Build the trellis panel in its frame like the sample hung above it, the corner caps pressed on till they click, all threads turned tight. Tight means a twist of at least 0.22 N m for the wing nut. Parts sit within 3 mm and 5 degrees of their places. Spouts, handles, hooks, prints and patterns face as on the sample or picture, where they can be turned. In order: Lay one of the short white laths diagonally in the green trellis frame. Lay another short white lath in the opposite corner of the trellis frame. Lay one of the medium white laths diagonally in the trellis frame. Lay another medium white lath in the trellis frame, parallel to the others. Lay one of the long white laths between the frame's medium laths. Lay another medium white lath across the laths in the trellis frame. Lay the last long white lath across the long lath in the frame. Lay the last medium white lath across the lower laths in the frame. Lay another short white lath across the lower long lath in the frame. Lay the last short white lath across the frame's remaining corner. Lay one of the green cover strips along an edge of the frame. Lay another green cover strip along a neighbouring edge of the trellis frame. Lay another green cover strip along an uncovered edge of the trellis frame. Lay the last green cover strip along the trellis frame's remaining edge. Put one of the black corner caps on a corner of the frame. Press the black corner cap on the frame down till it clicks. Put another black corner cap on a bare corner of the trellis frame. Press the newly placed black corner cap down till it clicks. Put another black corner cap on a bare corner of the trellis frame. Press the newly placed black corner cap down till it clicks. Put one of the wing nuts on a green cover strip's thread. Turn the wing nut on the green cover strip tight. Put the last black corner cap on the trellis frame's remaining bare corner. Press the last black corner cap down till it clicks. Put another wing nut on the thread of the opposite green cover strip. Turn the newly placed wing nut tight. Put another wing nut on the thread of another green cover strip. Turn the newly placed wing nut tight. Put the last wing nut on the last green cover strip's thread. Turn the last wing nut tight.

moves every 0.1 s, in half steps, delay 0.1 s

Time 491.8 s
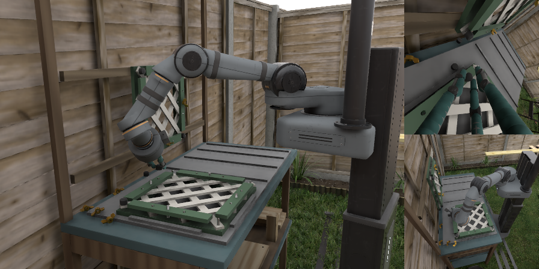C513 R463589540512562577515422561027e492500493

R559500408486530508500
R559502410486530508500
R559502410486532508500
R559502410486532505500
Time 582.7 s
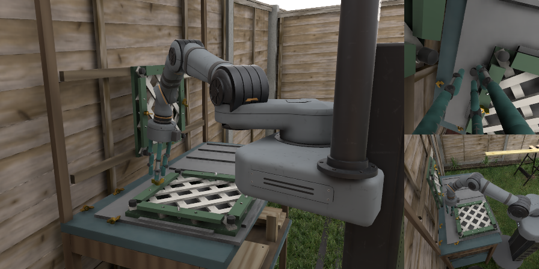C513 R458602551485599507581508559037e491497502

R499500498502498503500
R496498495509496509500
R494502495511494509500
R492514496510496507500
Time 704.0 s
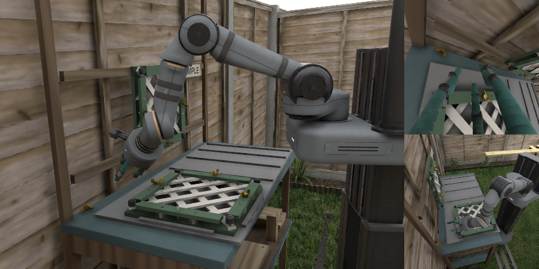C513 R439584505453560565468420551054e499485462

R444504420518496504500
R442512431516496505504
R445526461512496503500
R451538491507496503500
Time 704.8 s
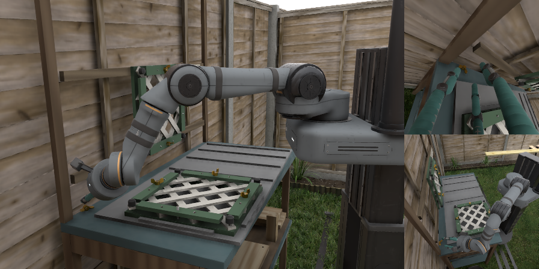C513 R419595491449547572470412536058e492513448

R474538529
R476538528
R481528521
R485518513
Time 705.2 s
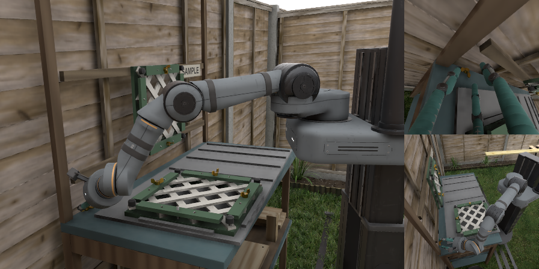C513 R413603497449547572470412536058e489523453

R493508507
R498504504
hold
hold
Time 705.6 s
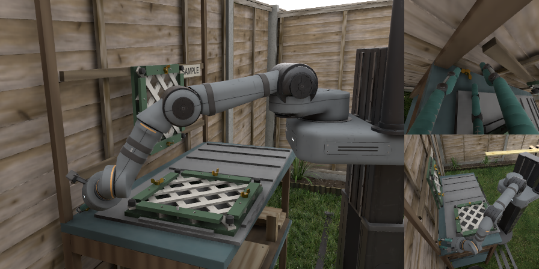C513 R412605498448547572470412536058e488526455

R495504506
R489510513498500501500
R485514521
R485516523
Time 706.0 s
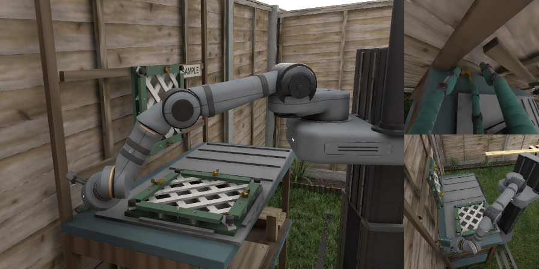C513 R410606500448547571470412537058e488527456

R485514521
R488510514
hold
R498502501
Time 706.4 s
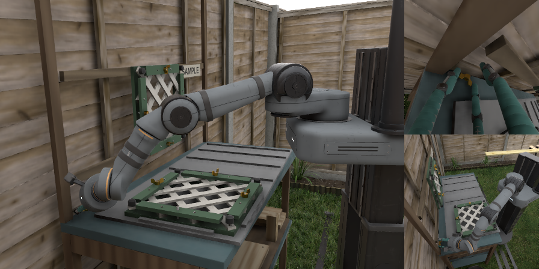C513 R408609504448547571470412537058e487532460

hold
R500500500500500500486
hold
hold
R500500500
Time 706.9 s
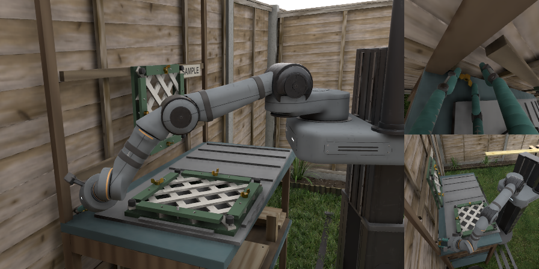C513 R408609504448547571470412537053e486532461

hold
hold
hold
R500500500500500500505
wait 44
R507492493
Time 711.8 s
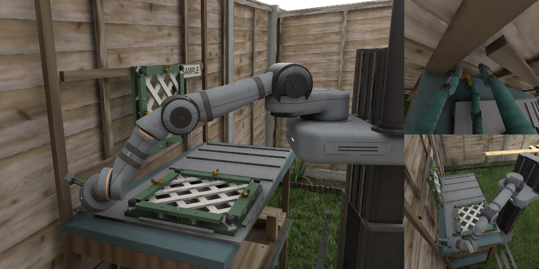C513 R408609504448547571470412537049e486532461

R517480485
R530466473
R543456464
R550448456
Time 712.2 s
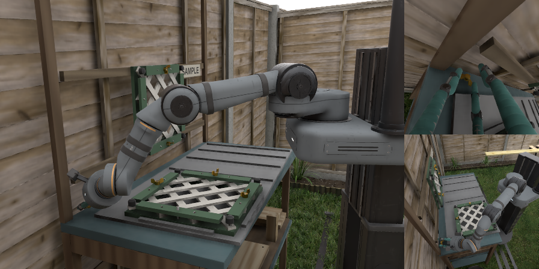C513 R412604500447548570470412537049e487525457

R554446456
R554446456
R554448458
R554462468489504498500
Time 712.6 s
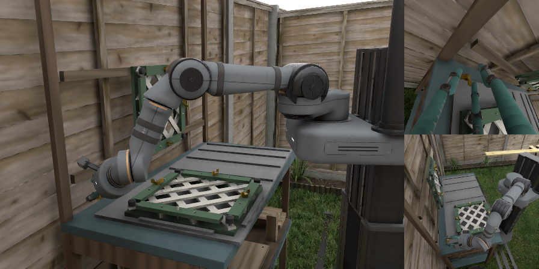C513 R424592490447548570470412537049e493509448

R554478478476504498500
R550490491469506498500
R545498497466508497500
R540502498463510497500
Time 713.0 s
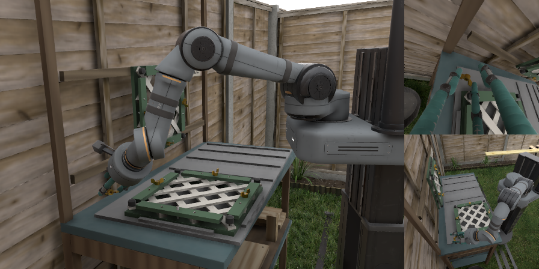C513 R435588486450560562471421553049e499494446

R540504498463510497500
R540502498464510499500
R540502498464512499500
R540502498465514496500
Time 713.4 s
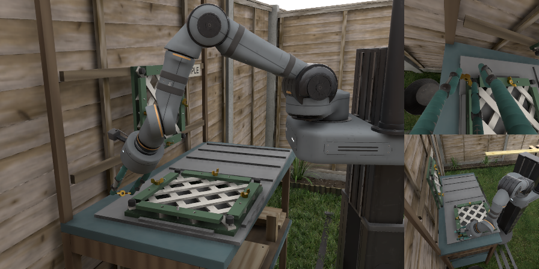C513 R445588485455577545476441577049e505479456

R540502498465514496500
R538502497465514496500
R539500496468516496500
R539500499469518495500
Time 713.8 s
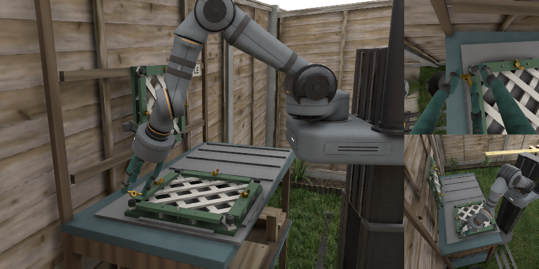C513 R453588484460587530483461590049e509473462

R538502497468518494500
R536502499468518494500
R536500499468518494500
R538500497468518494500
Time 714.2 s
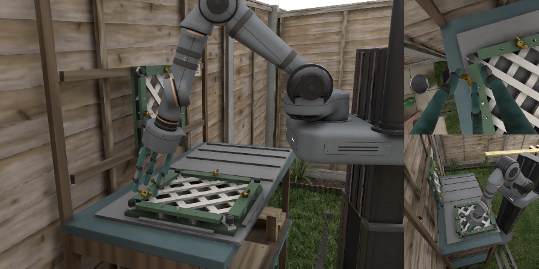C513 R461588483467593513495484599049e512467470

R538502497470520492500
R535500497470520490500
R533500498470520490500
R534502500469520488500
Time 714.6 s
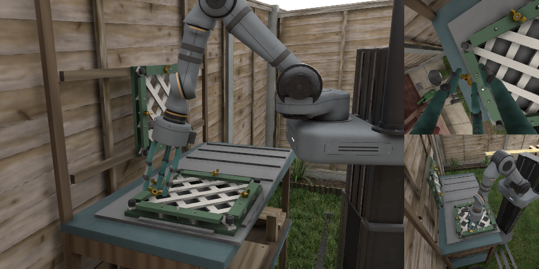C513 R469588482473596496510507599049e512463479

R536502496471516487500
R534500495473504483500
R532500496475492479500
R529502499476482478500
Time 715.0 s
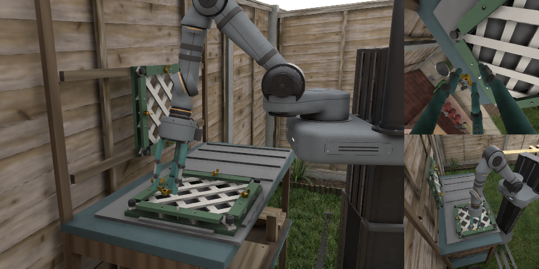C513 R476588481483596478519525595049e509461491

R529502499478478479500
R526508498480480482500
R519514499485484486500
R509518499493490493500
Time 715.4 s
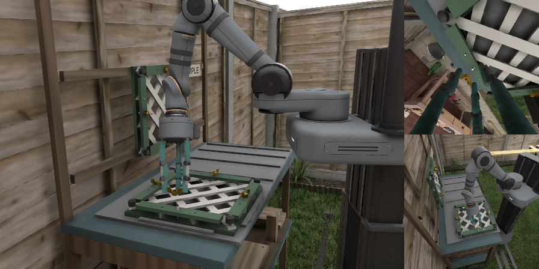C513 R482589481502592462511538592049e501464503

R503516500
R500510500
hold
hold
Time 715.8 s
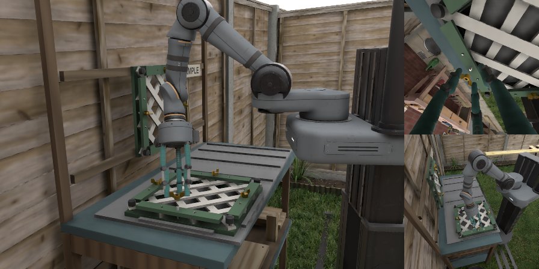C513 R483592481504592460508539591049e497468506

hold
hold
R500510500
R503520500
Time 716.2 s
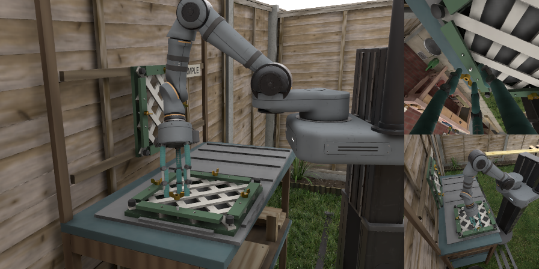C513 R483592481504592460509539592049e497468506

R501524502
R501524502
R500518500
R500512500
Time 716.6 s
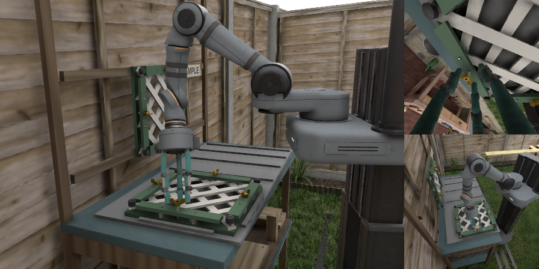C513 R483597481505592460509540591049e495472507

R500506500
hold
hold
R500500500500500500511
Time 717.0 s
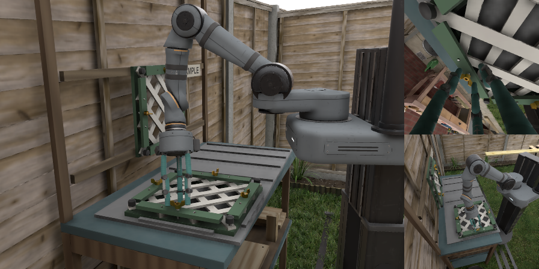C513 R483598481504592460508539592049e494473507

hold
hold
hold
hold
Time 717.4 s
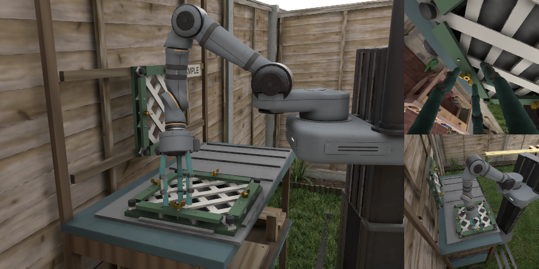C513 R483598481504592460508539592060e494473507

hold
R500488503
R501474504
R501464504500492503500
R504464502499484506494
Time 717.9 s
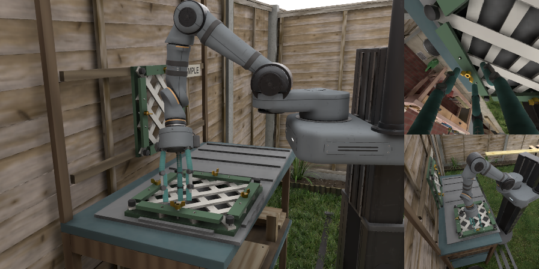C513 R483595482504592460508539592060e495471507

R506478498500476507500
R506494495501468509483
R505502494501464512500
R505502494501464512480
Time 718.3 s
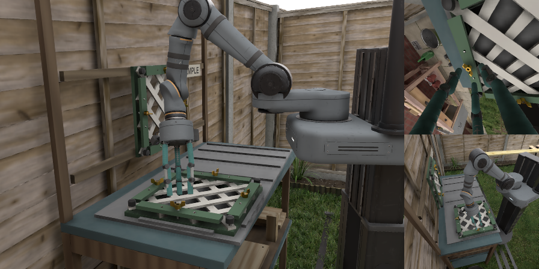C513 R484591481506592462482538591044e498467505

R508500494501464512500
R508500494500464510483
R508500494500464510500
R507502493500464510482
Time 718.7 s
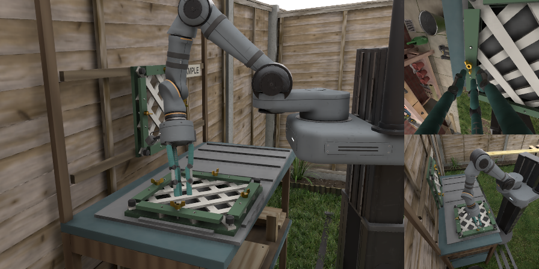C513 R486591480509593464458536584024e498466503

R507502493500464510500
R506500495500464510495
R506500495500466510500
R506500495498466511494
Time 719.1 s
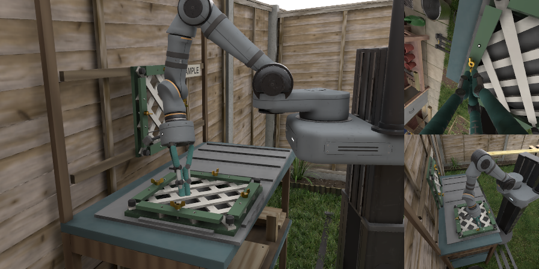C513 R487591479511594467434532568004e498466500

R506500495498464511500
R504500495500464510500
R504500495500464510500
R504500495500464510500
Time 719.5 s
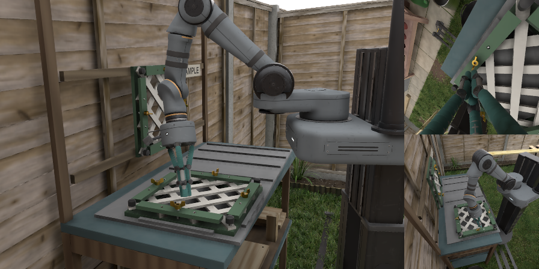C513 R489591478512594469416526547002e499465498

R505502494499464508500
R506502495499464508500
R505500496499466508500
R504500495499466508500
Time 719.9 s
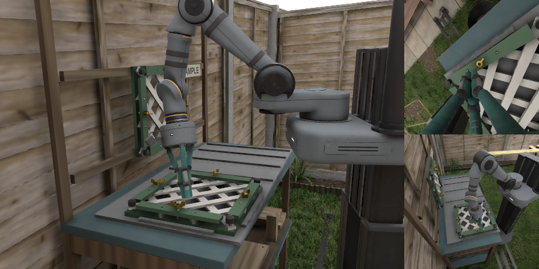C513 R490591477513595472405520522002e499465495

R504500495499464508500
R504502495499464508500
R504502495497464510500
R505500496497464510500
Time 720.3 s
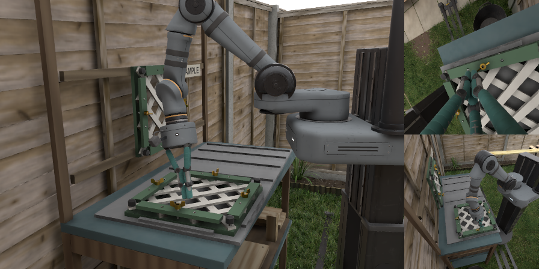C513 R491591476514596475401513495002e499465493

R503500498499464508500
R502500496499464508500
R502500496499464508500
R504500495497464507500
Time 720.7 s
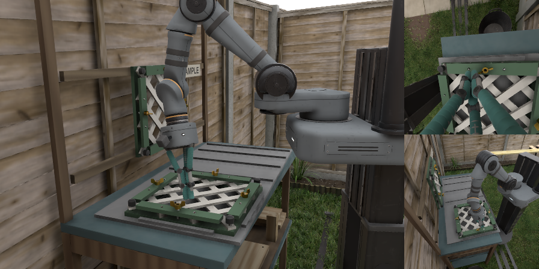C513 R491591475514596477406506467002e499464491

R504500495497464507500
R502502496497464507500
R502502496499464508500
R500500497499464508500
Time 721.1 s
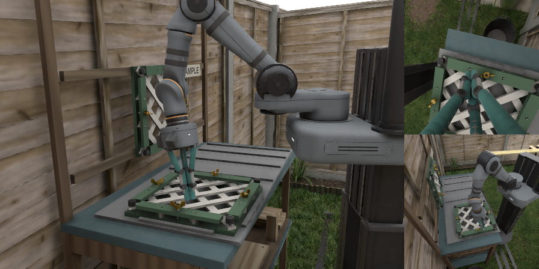C513 R492592474515597480418501443002e499464489

R500500497497464507500
R500500497497464507500
R500500497497464507500
R502500496497464507500
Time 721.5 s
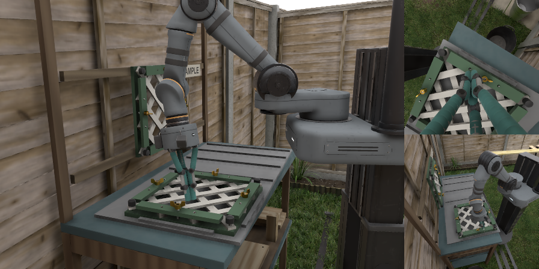C513 R492592473515597482437495422002e500464487

R502500496497464507500
R500500497497464507500
R500500497497464507500
R500502497497464507500
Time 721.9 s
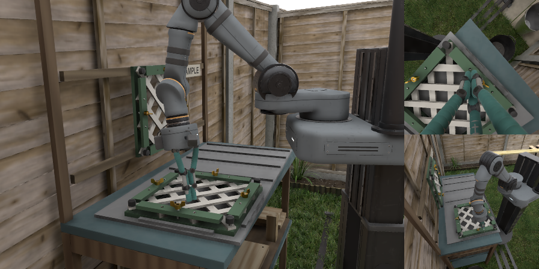C513 R492592473514598484462491408002e500464485

R500502497499464506500
R500500497498462504500
R498500497496462505500
R499500498497464507500
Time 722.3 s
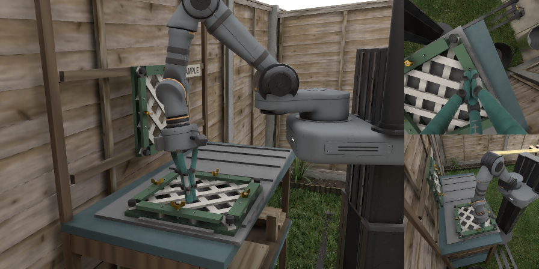C513 R492592472514598487494488401002e501463483

R499500498497464507500
R498500497499464506500
R499500498498464504500
R499500498498464504500
